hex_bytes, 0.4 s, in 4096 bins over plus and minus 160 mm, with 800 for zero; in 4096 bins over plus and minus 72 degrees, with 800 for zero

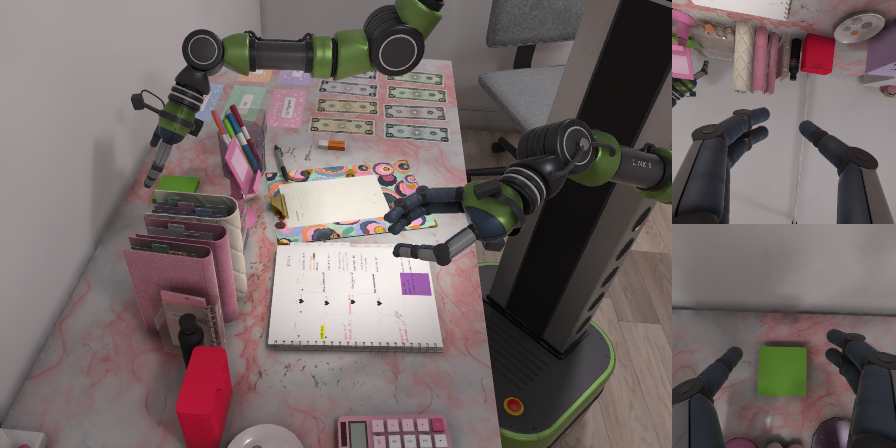R -327 694 900, -49 87 5, -3 -7 100, 92, tips 0 -55 145, 12 54 147, -12 54 147. L 104 519 532, -94 34 -8, 9 0 -100, 33, tips 0 26 145, 12 -24 147, -12 -24 147. Camera 773, 2 69 73, 100 -4 0

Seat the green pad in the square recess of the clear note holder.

7537CC94380080080052C8008378008007D68008007D6800800800800800800800BDA800800800800800800800800800
